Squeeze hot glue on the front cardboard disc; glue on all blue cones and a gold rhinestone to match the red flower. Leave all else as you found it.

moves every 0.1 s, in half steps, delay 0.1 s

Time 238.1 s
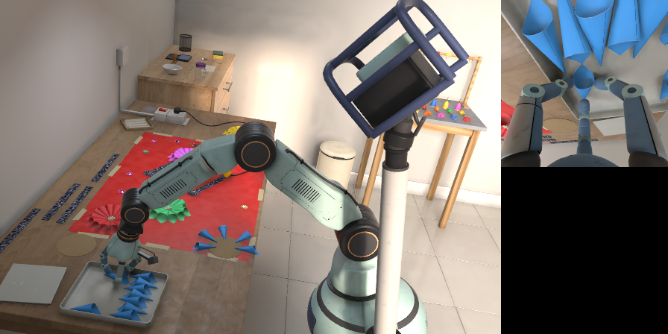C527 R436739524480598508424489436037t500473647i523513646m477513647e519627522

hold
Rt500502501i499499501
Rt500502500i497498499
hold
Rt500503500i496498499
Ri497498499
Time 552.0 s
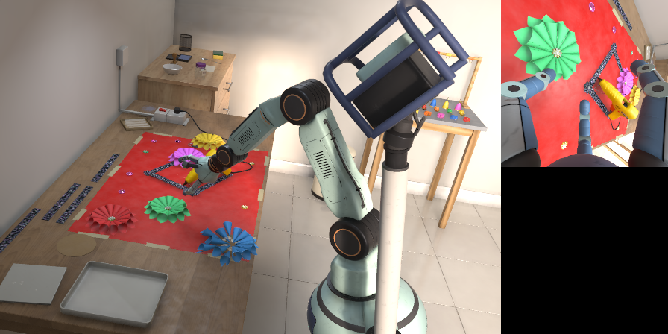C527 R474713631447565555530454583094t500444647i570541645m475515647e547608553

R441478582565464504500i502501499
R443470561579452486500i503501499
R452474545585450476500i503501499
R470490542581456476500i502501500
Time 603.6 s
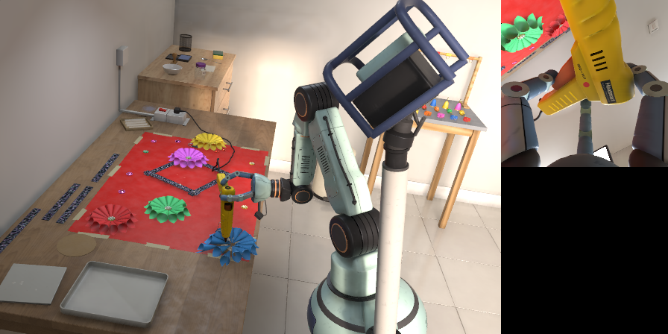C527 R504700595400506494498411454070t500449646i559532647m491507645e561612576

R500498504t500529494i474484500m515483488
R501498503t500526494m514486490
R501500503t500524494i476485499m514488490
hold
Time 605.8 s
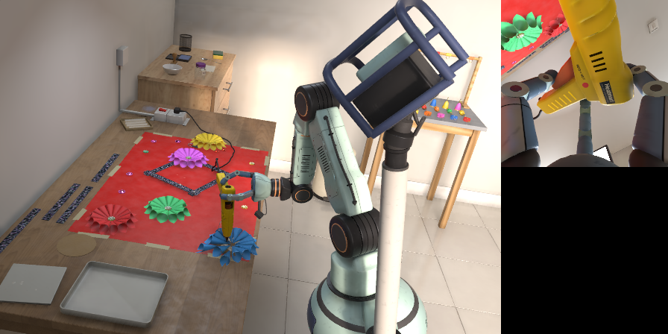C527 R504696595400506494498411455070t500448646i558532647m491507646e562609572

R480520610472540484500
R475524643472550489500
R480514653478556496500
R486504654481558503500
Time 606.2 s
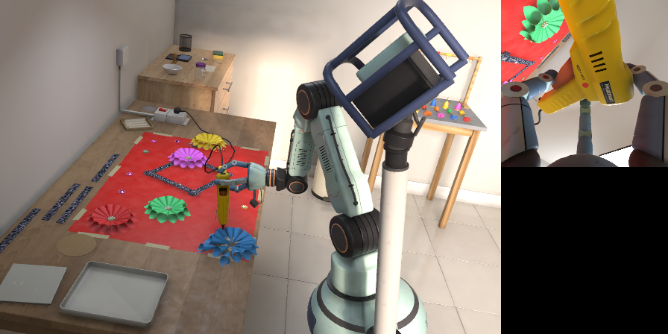C527 R500699620403515521480406474071t500448646i558532647m491507646e560610572

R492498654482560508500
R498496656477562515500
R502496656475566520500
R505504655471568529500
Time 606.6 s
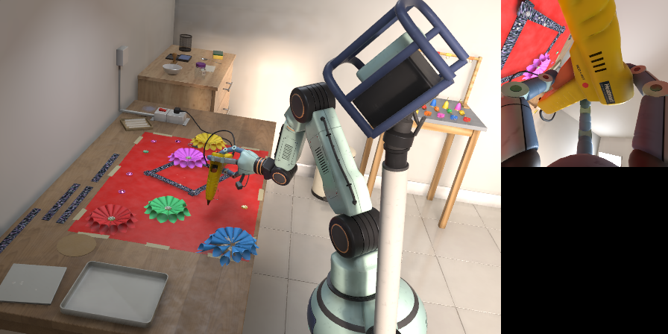C527 R499699655420514558481402498071t500448646i558531647m491507646e556615576

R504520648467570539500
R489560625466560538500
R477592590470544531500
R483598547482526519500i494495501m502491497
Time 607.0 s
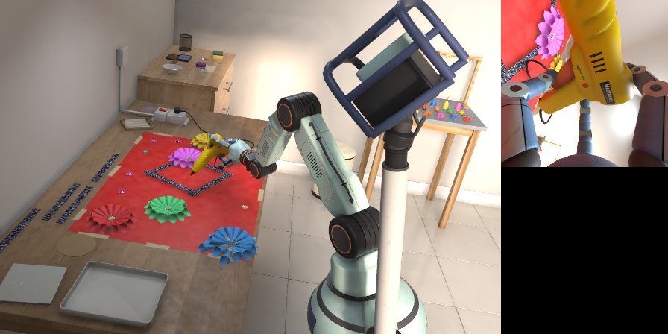C527 R499708685450514585511403523071t500448646i558532647m491507646e547631584

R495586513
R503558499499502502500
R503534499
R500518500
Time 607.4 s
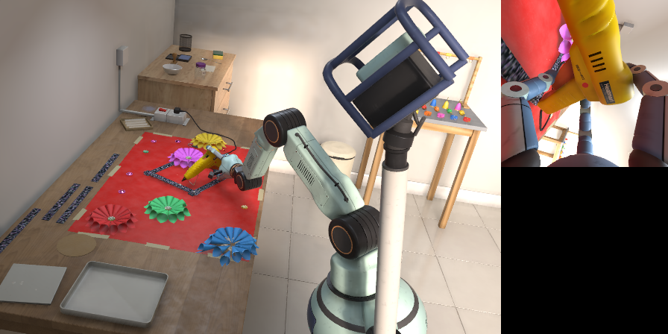C527 R498724689455516588519405526071t500448647i559531647m491507646e543641589

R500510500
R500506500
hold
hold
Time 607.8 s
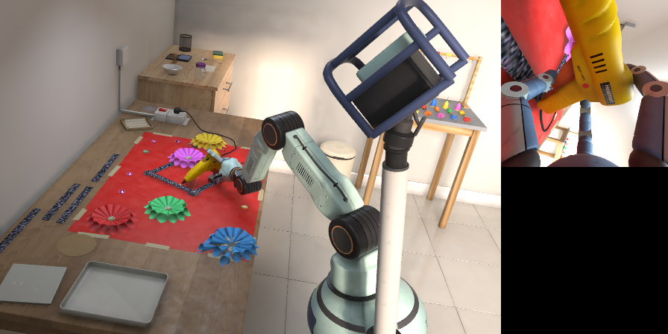C527 R498726689456516588519405526071t500448647i558532647m490508646e543642590

Rt500493500i501500501m498501500
Rt500491500i505503499
Rt500491499i506503498m497501499
Rt500493499i506503498m497500500
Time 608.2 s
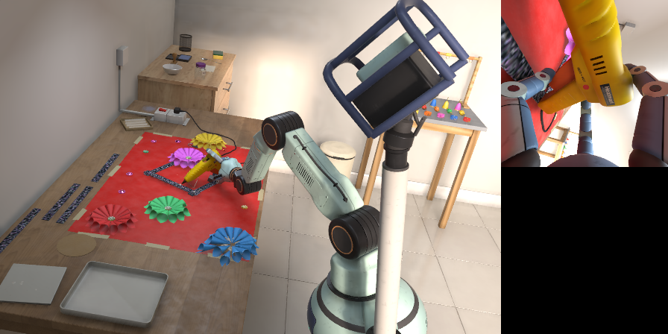C527 R498726689455516588519405527079t500441647i560534647m488510646e543642589

Rt500500499i505503499m496500500
Rt500504501i502501500m497500500
Rm497501500
Ri501501500m497501500
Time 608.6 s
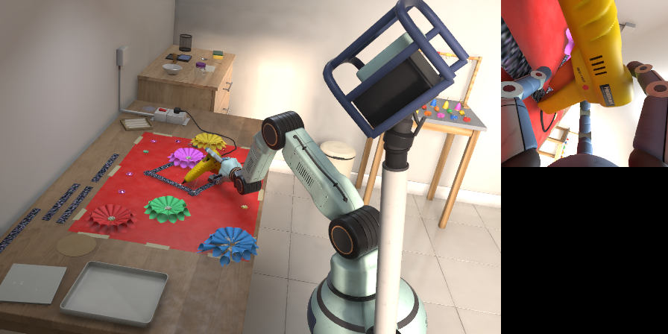C527 R498726689455516588519405527086t500440646i566537645m485510646e543642589

hold
Rt500501500i501502500m497501500
Ri501502500m497501500
Ri501501500m497502500
R501500498i502501500m497502500
R505500493t500500499m497502500
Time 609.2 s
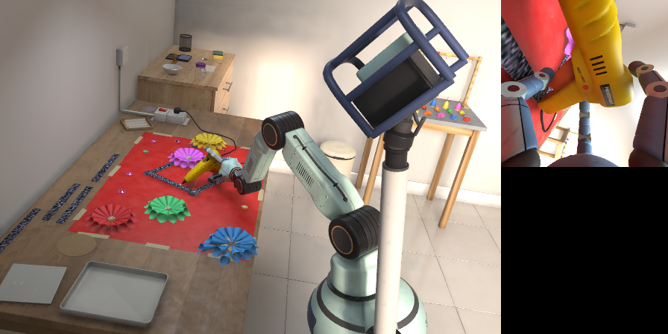C527 R498726689455516588519405527090t500442647i567539645m480512646e543642589

R509498482i502501500m496502500
R517496468t500501500i502501500m496502500
R522494455t500500501m496502501
R529486443i502501500m496503501
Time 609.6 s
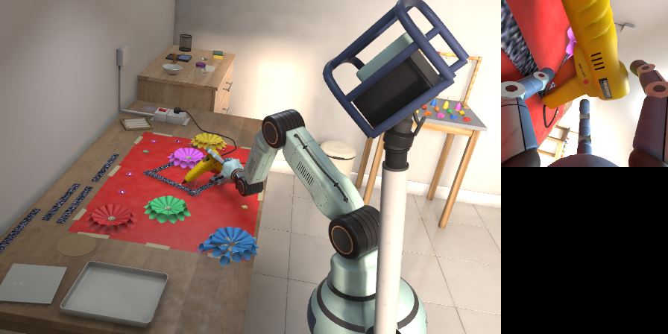C527 R501725684455516588519405527095t500442646i570540645m476514646e543638587

R531482439i502501499
R520486461i503502499
R505496487
Rm499500500
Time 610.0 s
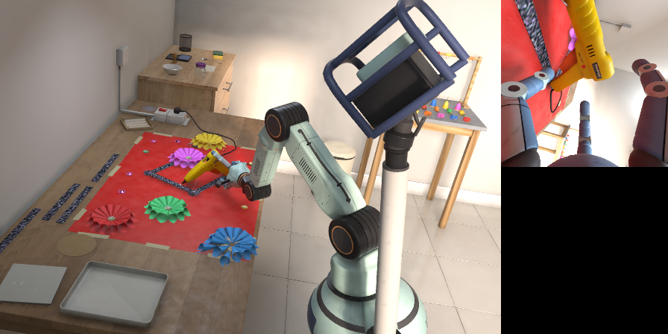C527 R506722674455516588519405527099t500442647i572542644m473516647e544633584

Ri502501500
R494498498t500496500i483490503m478512501
R463490485501494496500t500485500i490494503m463521500
R426478470504486495500t500480500i499500502m462522500
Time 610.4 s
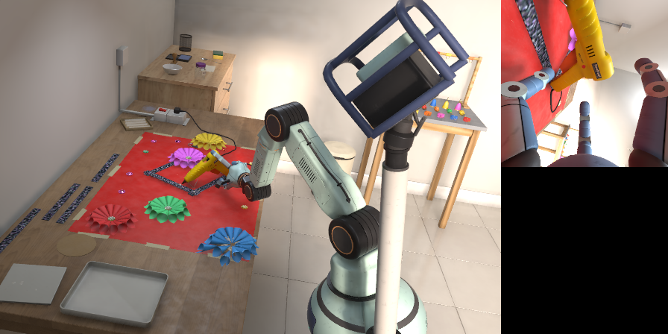C527 R505722673455516588518405527103t500440647i567539646m464521648e543632582

R392468453505480493500t500483500m472516498
R374464439506476491500
R369456429506474490500t500494499
R381454425499478491500
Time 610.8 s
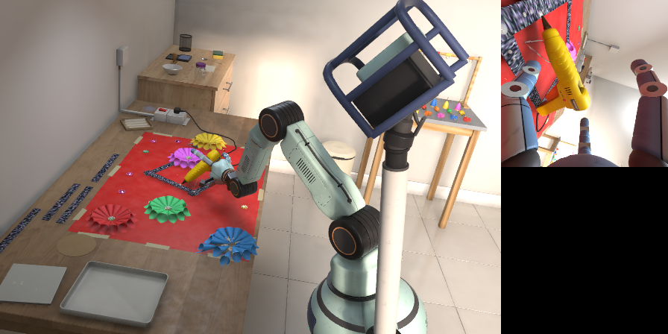C527 R480715662443516581509404525142t500420647i571541647m430541647e537628573

R445458439470496501500t500499500
R510468452441516509500
R558496446423532515500t500501500
R581524427414540515500
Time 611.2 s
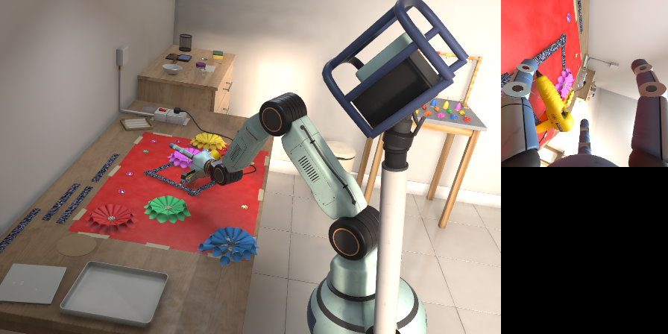C527 R472708649444536574513415551142t500418647i571541647m429541647e542614560

R583526404422532501500
R583510383432518486500
R578490370442504479500
R573484370449496476500
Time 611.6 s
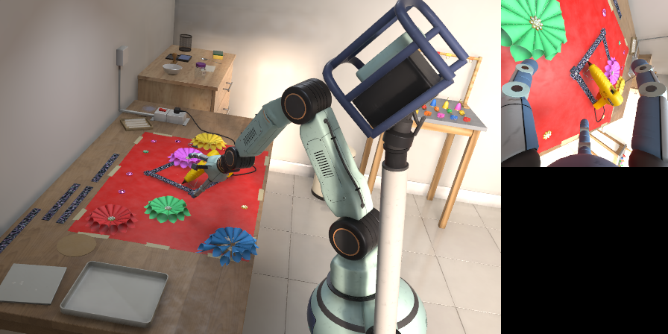C527 R490712625458573555525452584142t500418647i571541647m429541647e556599545

R580508375451494472500
R585540385449500471500
R574560385444514478500
R557566389442526488500
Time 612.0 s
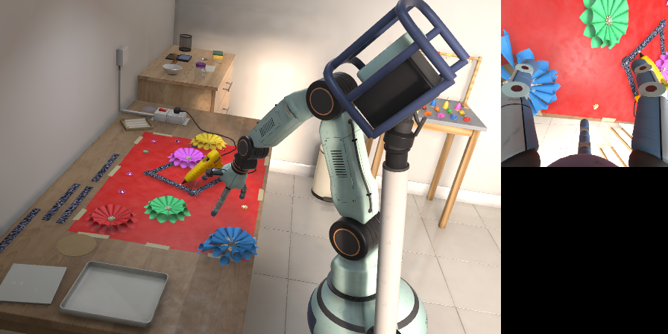C527 R507716597473594523519482597142t500418646i571541647m429541647e564594538

R536554415453526494500
R520536445467520496500
R508518475482512497500
hold
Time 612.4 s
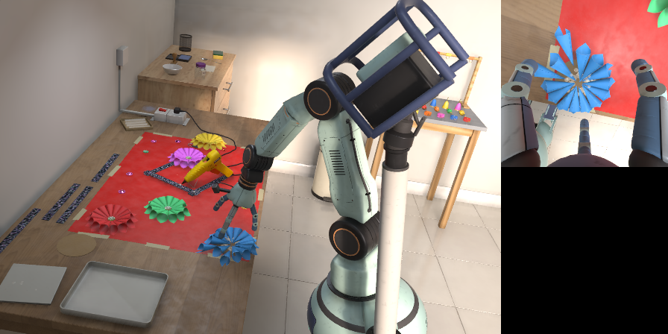C527 R514726580479598498535509593142t500418646i571541647m429541647e561596540

hold
hold
hold
R476504501
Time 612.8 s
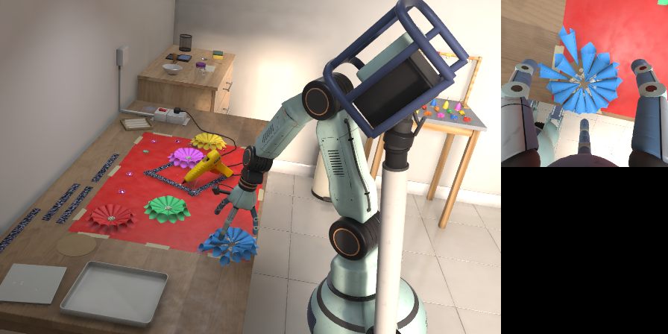C527 R514726580479598497536511593142t500418646i571541647m429541647e561596540

R449508503
R428510508
R415510509
R406510508500498500500
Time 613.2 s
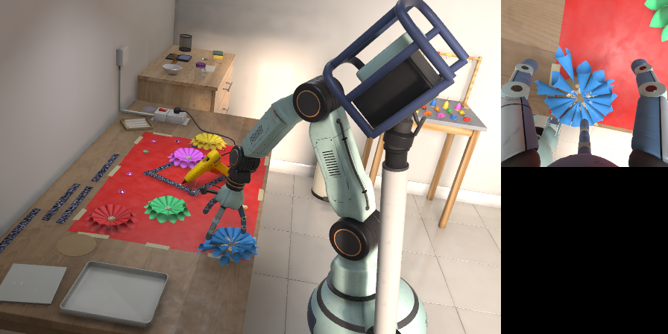C527 R499728581480598497536510593142t500418646i571541647m429541647e553601544

R413512506
R442520505
R473524502
R490514503501500503500
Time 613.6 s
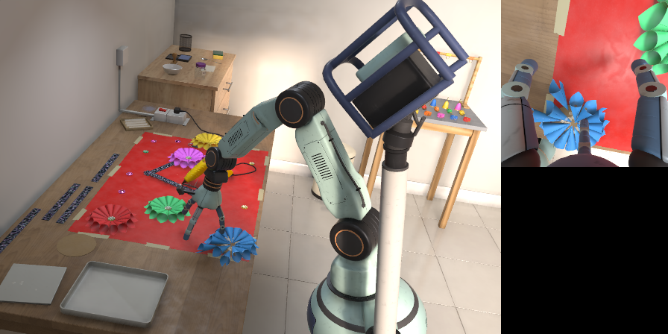C527 R486732582480598497535510593142t500418646i571541647m429541647e545607548

R495504502
R497500503
R497500503
hold
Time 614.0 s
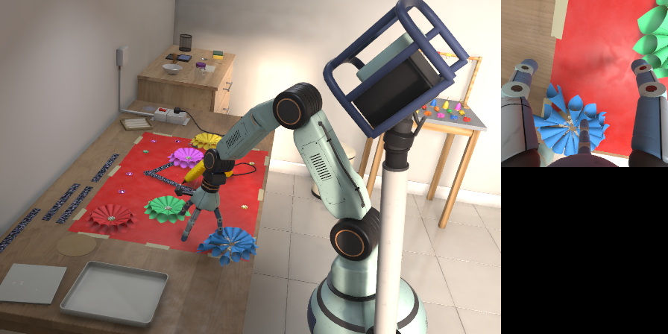C527 R485733583480598497535510593142t500418646i571541647m428541647e544607548

Rm501500500
hold
hold
hold
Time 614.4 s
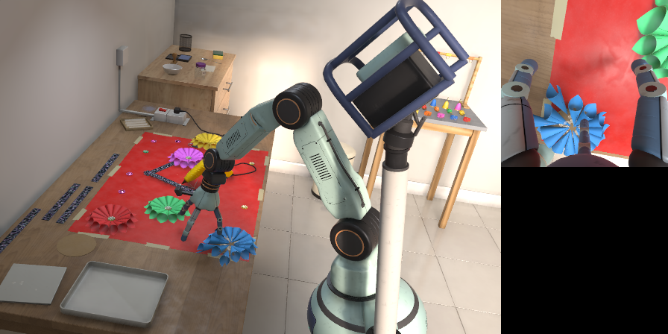C527 R485733583480598497535510593142t500418646i571541647m429541647e544607548

hold
hold
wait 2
R500490500
R500480500
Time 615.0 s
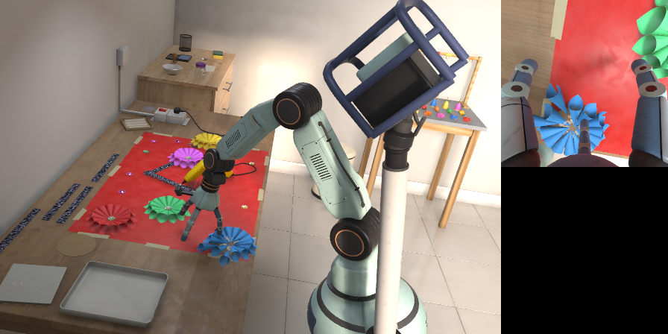C527 R485733583480598497535510593142t500418646i571541647m429541647e545607548

R500484500
hold
hold
R511500511
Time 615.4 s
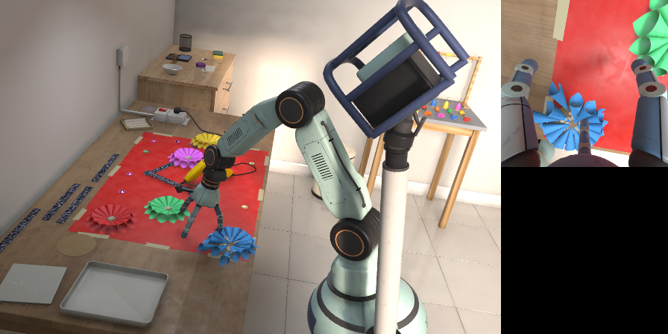C527 R485730583479598497535510593142t500418646i571541647m429541647e546606547

R525500523
R539502533
R540504535
R526512526
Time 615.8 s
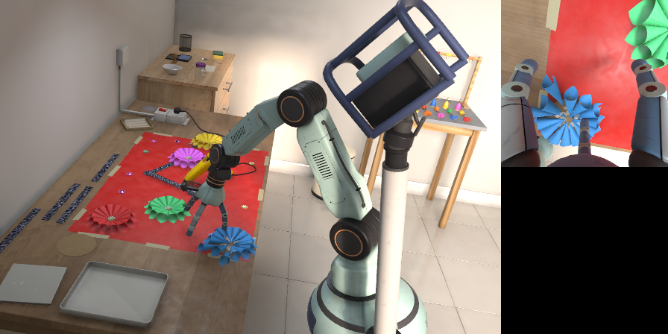C527 R491730588479598497535510593142t500418647i571541647m429541647e548605550

R511518511
R501512503
R499504502
R499502504
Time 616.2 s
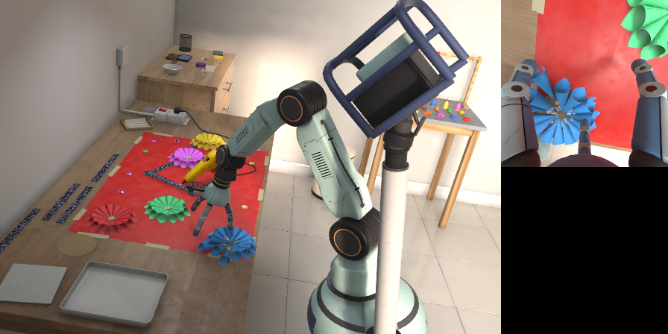C527 R493733591479598497535510593142t500418646i571541647m429541647e547606551

R498500506
R499500504
hold
hold
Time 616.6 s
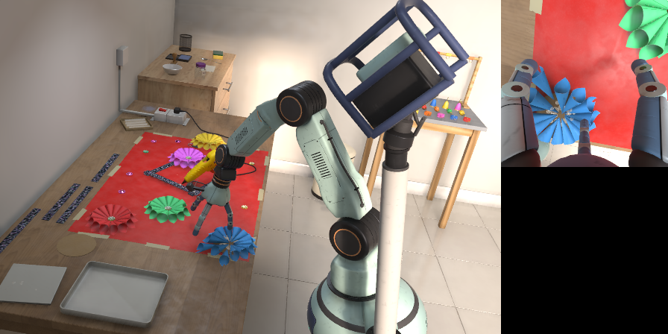C527 R493733592480598497535510593142t500418647i571541647m429541647e547607552

hold
hold
hold
hold
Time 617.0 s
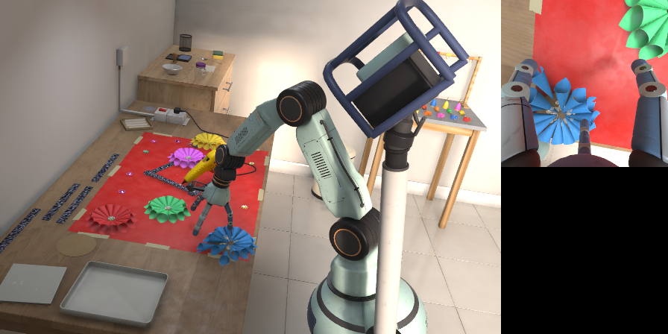C527 R493733592480598497535510593142t500418646i571541647m429541647e547607552

hold
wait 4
R500492500
R500478500500496500500
R500450496504478500500
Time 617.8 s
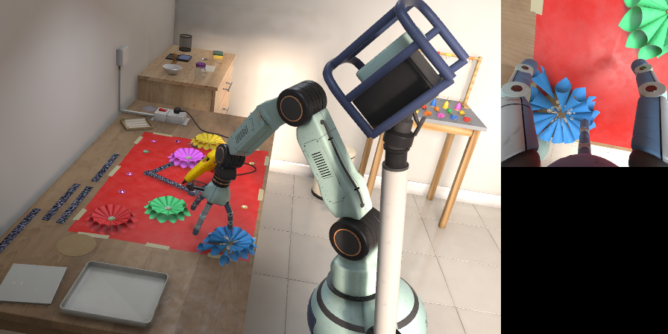C527 R493731592480598497534510593142t500418646i571541647m429541647e548606551

R503428488510456497500
R506426474514430497500
R507438462517410496500
R508452452517402494500
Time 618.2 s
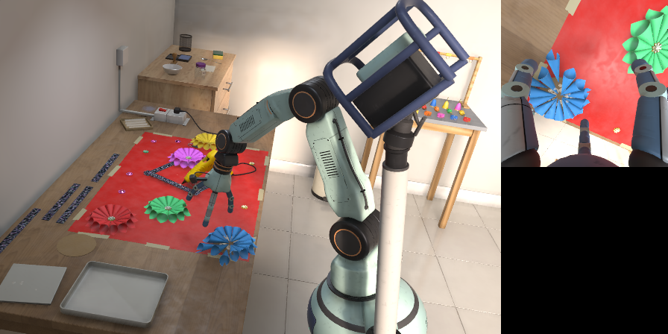C527 R494716586483598497485500599142t500418647i571541647m429541647e556599543

R509464450517402494500
R509470450515402495500
R512472449513402494500
R511472451511402494500
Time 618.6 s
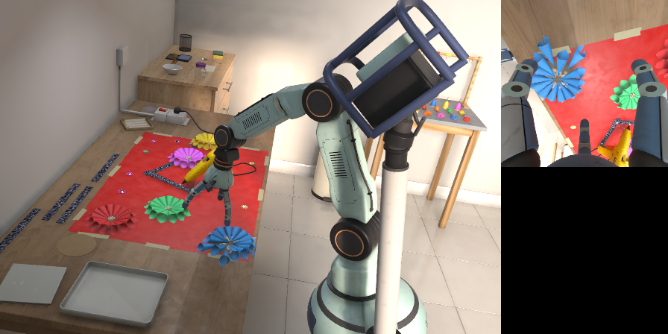C527 R497708575488599499422491561142t500418646i571541647m429541647e562595535

R509472450509400493500
R509472450509400493500
R510470448509400493500
R511468446507402494500
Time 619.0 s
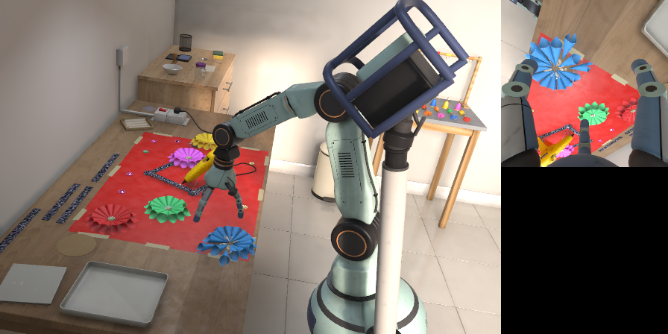C527 R499702564494600500401494489142t500418646i571541647m429541647e568592529

R511468444505402493500
R511468440503406493500
R511468440500416494500
R508476458500446496500
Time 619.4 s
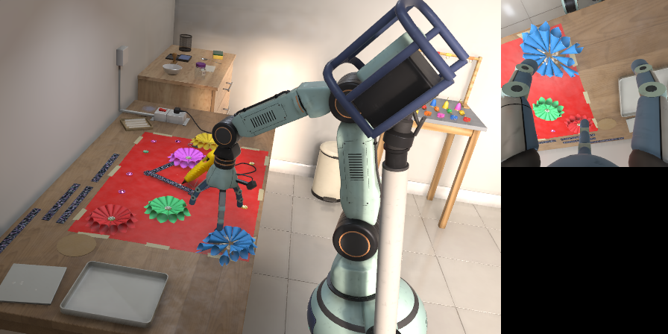C527 R502695551499600500431499427142t500418647i571541647m429541647e575590526

R504486478501474498500
R501496492
R501500498498498499500
hold
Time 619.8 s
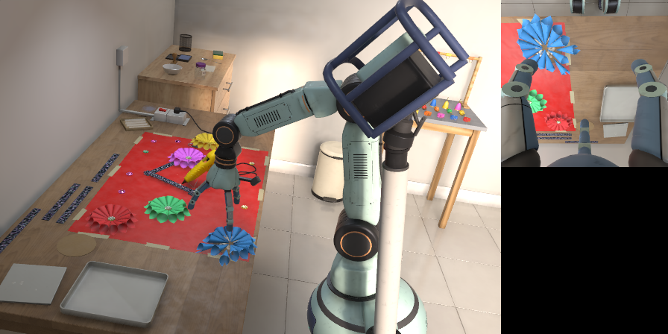C527 R502693548500600500441500419142t500418647i571541647m429541647e576589525

hold
hold
B500499500
B500498500
B500496500
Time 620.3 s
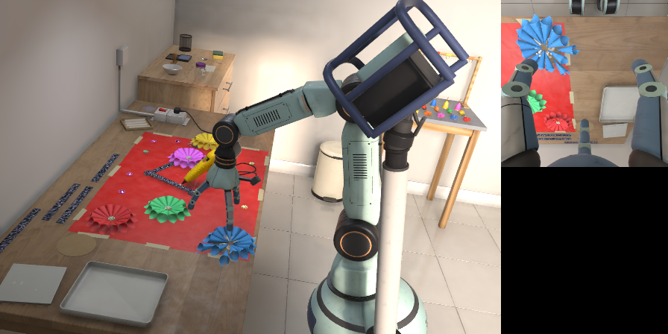C527 R502693549500600499441499419142t500418647i571541647m429541647e576589525

B500494500
B500493500
B500492500
B501490500
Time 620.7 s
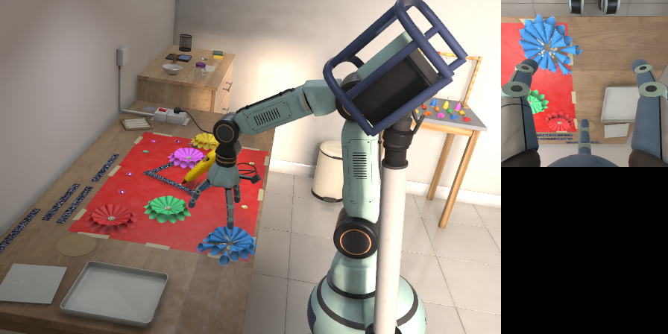C527 R503693551500600499441499419142t500418647i571541647m429541647e576589528

B501488500
B500486500
B500485500
B500484500
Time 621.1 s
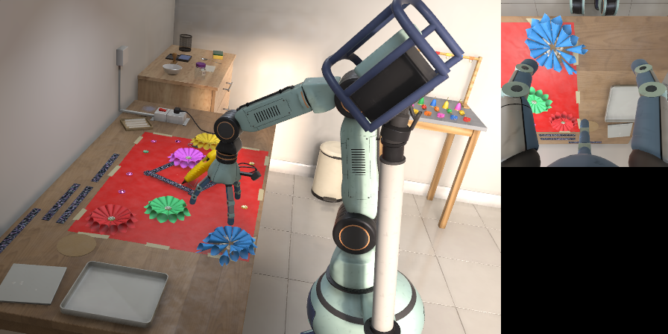C527 R503693557500600499441499419142t500418647i571541647m429541647e577589534

B501482500
R500500500 B501481500
B500479500
B500478500
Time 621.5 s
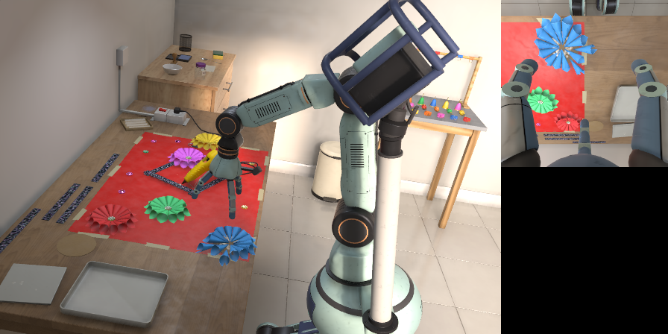C527 R504693566500600499441499419142t500418647i571541647m429541647e578589542

B501477500
B501475500
B501474500
B501473500
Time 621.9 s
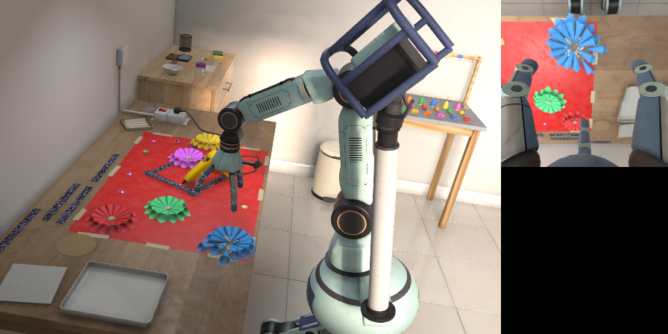C527 R505693577500600499441499419142t500418647i571541647m429541647e579589553

B500471500
B500471500
B501470499
B501469499
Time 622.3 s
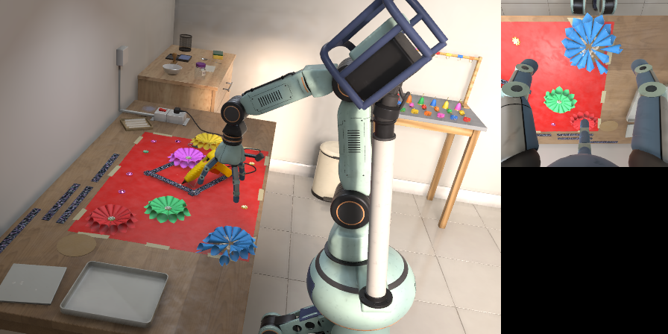C527 R506693589500600499441499419142t500418647i571541647m429541647e580589566

B501467500
B501466500
B501465500
B501464500
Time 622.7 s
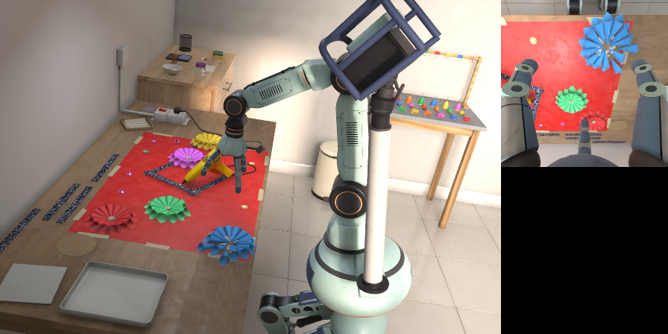C527 R507693604500600499441499419142t500418647i571541647m429541647e581589581

B501464500
B501464500
B501462500
B501462500
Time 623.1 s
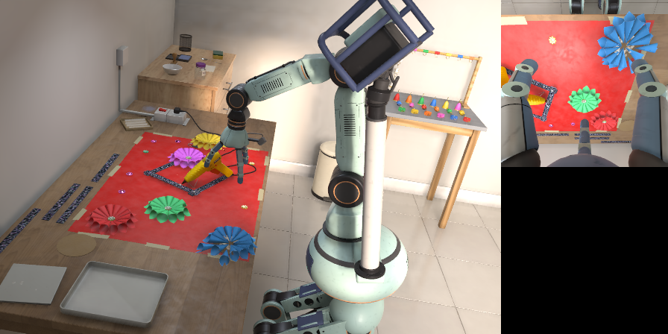C527 R509693620500600500441499419142t500418647i571541647m429541647e583589597

B501461500
B501460500
B501460500
B501461500
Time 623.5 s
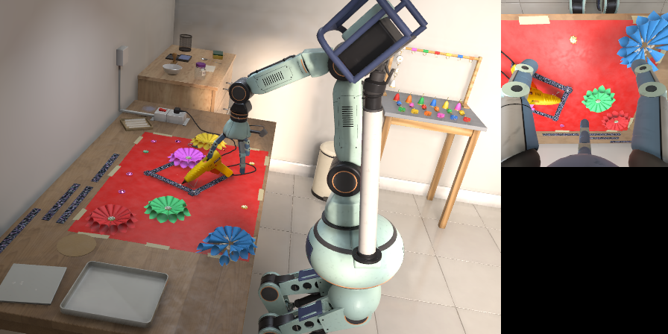C527 R510693638500600499441499419142t500418647i571541647m429541647e584589614

B501460500
B501459500
B501459500
B501459499
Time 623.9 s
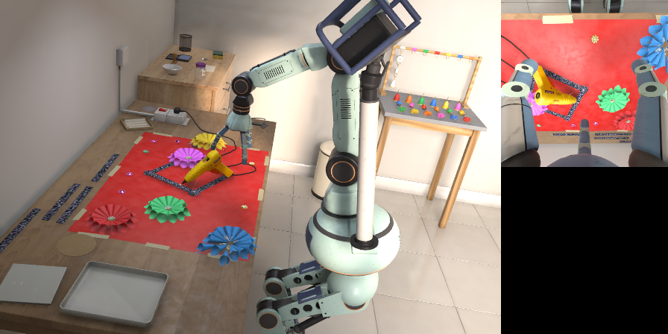C527 R512693655500600499441499419142t500418647i571541647m429541647e586589632

B501459499
B501460500
B501459500
B501460500
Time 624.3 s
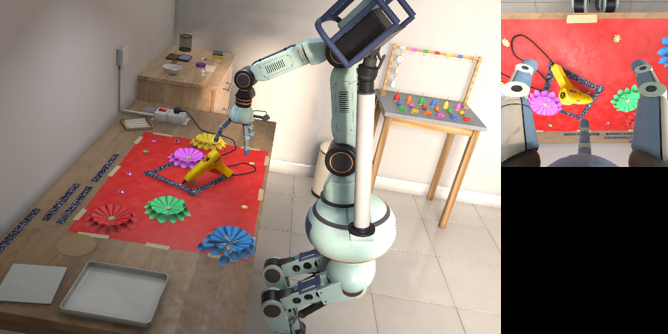C527 R514693673500600499441499420142t500418647i571541647m429541647e587589650

B501460500
B501460500
B501461500
B501461500
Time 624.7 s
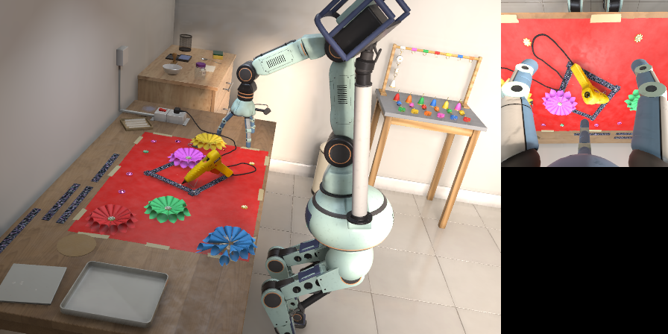C527 R515693691500600499441499420142t500418647i571541647m429541647e589589667

B501461500
B501462500
B501462500
B501463500
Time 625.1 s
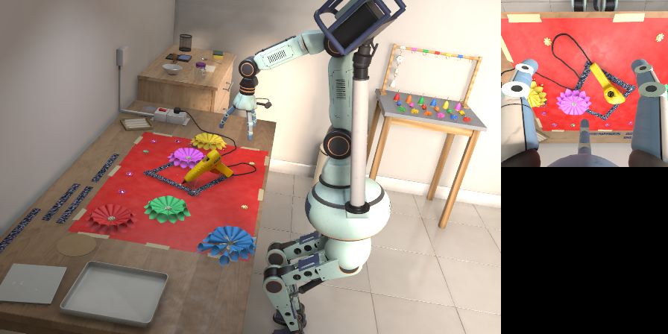C527 R517693708500600499441499420142t500418647i571541647m429541647e591589684

B501464500
B501464500
B501466500
B501467499
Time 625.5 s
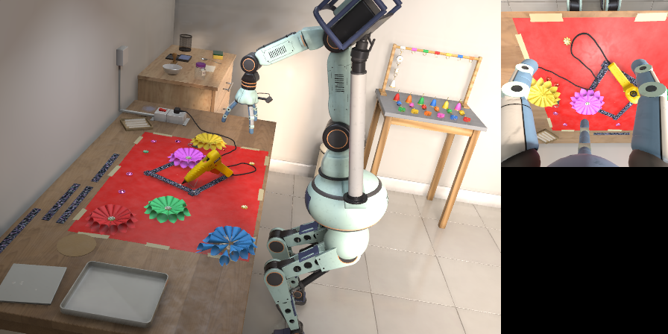C527 R518693724500600499441499420142t500418647i571541647m429541647e592589700

B501467499
B500468500
B500470500
B501471500
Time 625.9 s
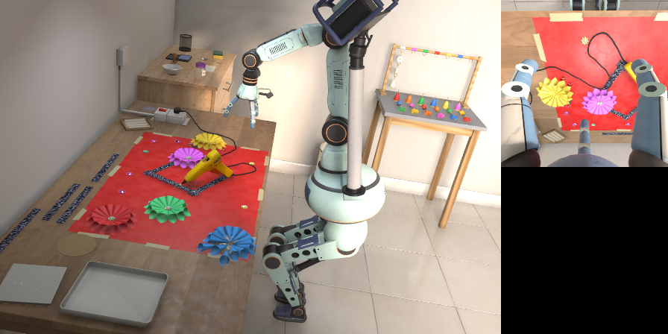C527 R520693738500600499440499420142t500418647i571541647m429541647e594589714

B501471500
B501473500
B501474500
B501475500
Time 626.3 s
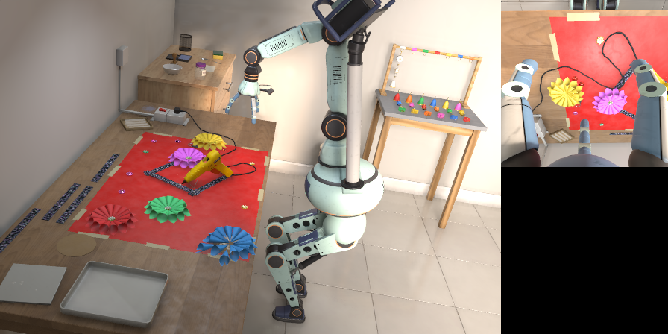C527 R521693750500600499440499420142t500418647i571541647m429541647e595589726

B500477500
B500478500
B500479500
B501481500
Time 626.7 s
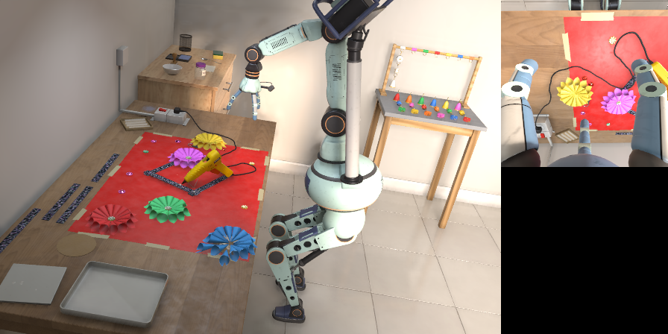C527 R522693760500600499440499420142t500418647i571541647m429541647e596589736

B501482500
B501484500
B500485500
B500486500
